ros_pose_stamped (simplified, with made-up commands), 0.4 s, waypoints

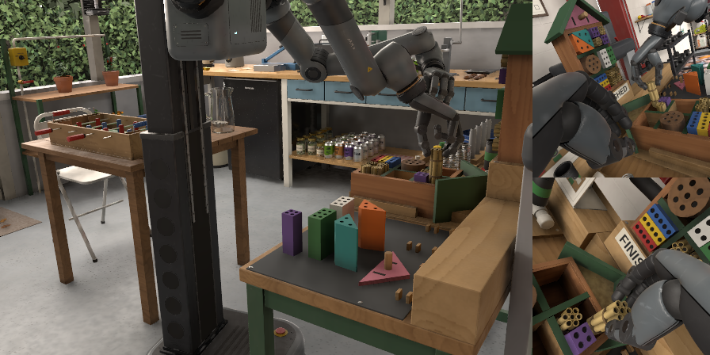R 617 -80 158, 2 -1 -100, 96 27 2, 22, tips 16 27 124, 25 66 125, 6 66 125, -13 41 62. L 570 204 210, -7 -53 -85, -52 74 -42, 10, tips 17 -34 123, 25 -60 124, 6 -60 125, -14 -60 121. Base. Camera 702 -1224 441, -38 88 -29, 92 39 -3
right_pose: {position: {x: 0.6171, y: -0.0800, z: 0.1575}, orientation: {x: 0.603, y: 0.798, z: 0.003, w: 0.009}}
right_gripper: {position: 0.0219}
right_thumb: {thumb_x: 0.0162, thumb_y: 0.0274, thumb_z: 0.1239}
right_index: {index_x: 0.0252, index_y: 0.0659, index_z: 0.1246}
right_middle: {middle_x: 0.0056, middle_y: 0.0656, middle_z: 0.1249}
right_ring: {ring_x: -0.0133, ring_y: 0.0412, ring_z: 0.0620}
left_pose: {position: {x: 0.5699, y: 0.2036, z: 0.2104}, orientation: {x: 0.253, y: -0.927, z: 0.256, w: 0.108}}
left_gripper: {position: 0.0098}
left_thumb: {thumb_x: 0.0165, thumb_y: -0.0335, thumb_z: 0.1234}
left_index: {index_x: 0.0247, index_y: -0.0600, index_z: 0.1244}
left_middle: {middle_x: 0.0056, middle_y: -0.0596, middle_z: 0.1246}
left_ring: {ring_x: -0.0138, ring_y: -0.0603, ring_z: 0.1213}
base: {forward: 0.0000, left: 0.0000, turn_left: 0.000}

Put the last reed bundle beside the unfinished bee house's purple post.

right_pose: {position: {x: 0.6169, y: -0.0816, z: 0.1229}, orientation: {x: 0.603, y: 0.798, z: 0.003, w: 0.009}}
right_gripper: {position: 0.0071}
right_thumb: {thumb_x: 0.0167, thumb_y: 0.0331, thumb_z: 0.1221}
right_index: {index_x: 0.0252, index_y: 0.0628, index_z: 0.1239}
right_middle: {middle_x: 0.0056, middle_y: 0.0639, middle_z: 0.1249}
right_ring: {ring_x: -0.0132, ring_y: 0.0413, ring_z: 0.0620}
left_pose: {position: {x: 0.5700, y: 0.2034, z: 0.2104}, orientation: {x: 0.253, y: -0.927, z: 0.256, w: 0.108}}
left_gripper: {position: 0.0095}
left_thumb: {thumb_x: 0.0164, thumb_y: -0.0336, thumb_z: 0.1238}
left_index: {index_x: 0.0245, index_y: -0.0596, index_z: 0.1253}
left_middle: {middle_x: 0.0056, middle_y: -0.0604, middle_z: 0.1250}
left_ring: {ring_x: -0.0142, ring_y: -0.0602, ring_z: 0.1213}
